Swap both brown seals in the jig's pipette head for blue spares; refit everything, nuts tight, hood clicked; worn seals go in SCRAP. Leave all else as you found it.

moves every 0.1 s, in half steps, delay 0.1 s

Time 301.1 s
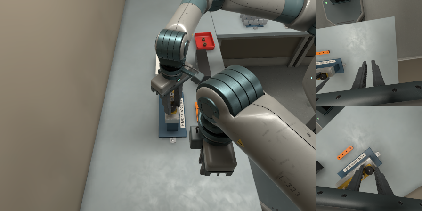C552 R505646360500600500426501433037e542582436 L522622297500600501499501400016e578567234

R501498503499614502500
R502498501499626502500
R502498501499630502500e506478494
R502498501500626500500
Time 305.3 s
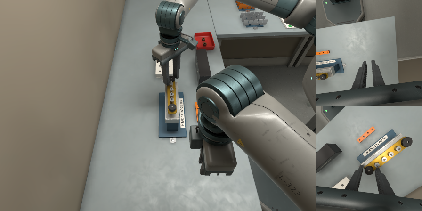C552 R505646395501600500424501436026e549584467 L522622297500600501499501400016e578567234

R502498501499614502500
R501498503500628500500e503482495
R501498503500632500500
R502498501500626500500
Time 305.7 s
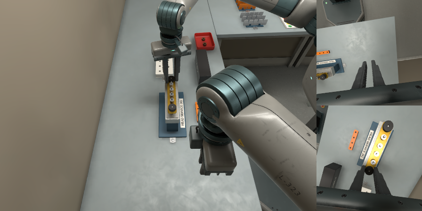C552 R505646395500600500401500487027e550582468 L522622297500600500499500400016e578567234

R502498501500590500500
R502498501500552500500
hold
hold
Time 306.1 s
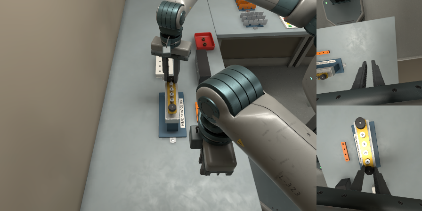C552 R505646395500600500406500534027e551580467 L522622297500600501499500400016e578567234

hold
hold
R502498501500546500500
R502498501500582500500
R502498501500580500500
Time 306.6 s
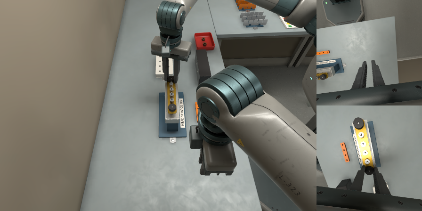C552 R505646395500600500408500539027e551579467 L522622297500600500499500400016e578567234

R502498501499550502500
hold
hold
hold
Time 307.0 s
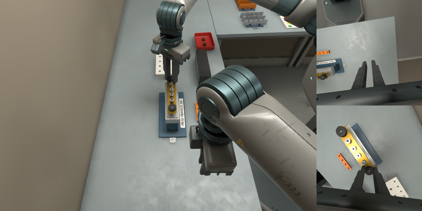C552 R505646395500600500427500568025e551578467 L522622297500600501499500400016e578567234

hold
R504498502500460500511e497502496
R504498502500418500500
R504498502500384500500
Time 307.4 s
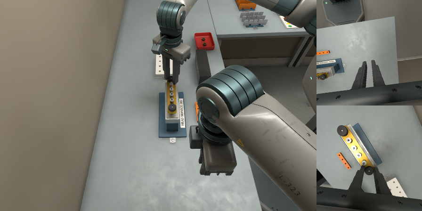C552 R505646395500600500421500561036e551578467 L522622297500600501499501400016e578567234

R502498501500372500500
R502498501500368500500
R502498501500368500500
R502498501500368500500e493520496
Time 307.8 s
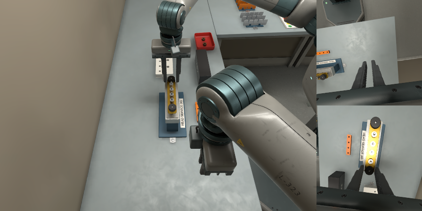C552 R505646395500600500400500494036e550581467 L522622297500600501499501400016e578567234

R501498503500376500500
R503500504500410500500
R502498501500450500500
R502498501
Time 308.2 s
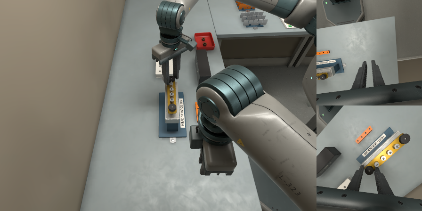C552 R505646395500600500423500436036e550584468 L522622297500600501499501400016e578567234

hold
hold
hold
R504498502500542500464
R502498501500582500500
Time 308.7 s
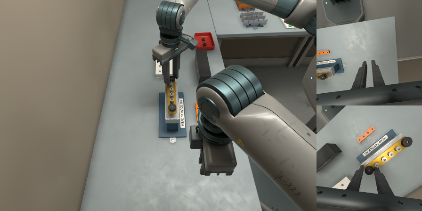C552 R505646395500600500426500432036e549584467 L522622297500600501499501400016e578567234

R502498501500614500500e503482495
R502498501500626500500
R502498501499632502500
R502498501499626502500
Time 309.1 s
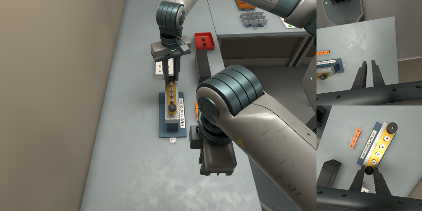C552 R505646395500600500401500487027e550581467 L522622297500600500499500400016e578567234

R502498501500592500500
R502498501500552500500
hold
hold
